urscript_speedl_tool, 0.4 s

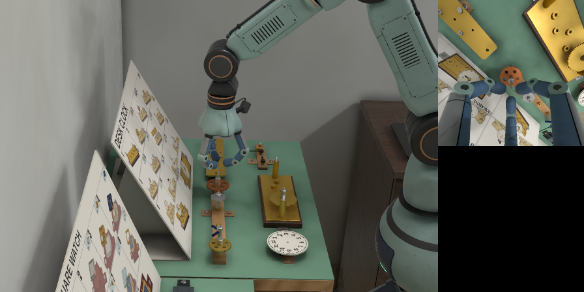R 30 802 1439, 0 100 0, 36 0 -93, 18, tips 0 -17 133, 15 8 132, -15 8 132. Base. Camera 1687, 2 46 89, 100 -4 0

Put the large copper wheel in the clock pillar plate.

speedl(in_tool([0.000, -0.001, 0.075, 0.00, 0.00, 0.00]), a=5)
rq_move(223)
set_thumb([0.000, 0.000, 0.000])
set_index([0.000, 0.000, 0.000])
set_middle([0.000, 0.000, 0.000])
set_base([0.000, 0.000, 0.000])
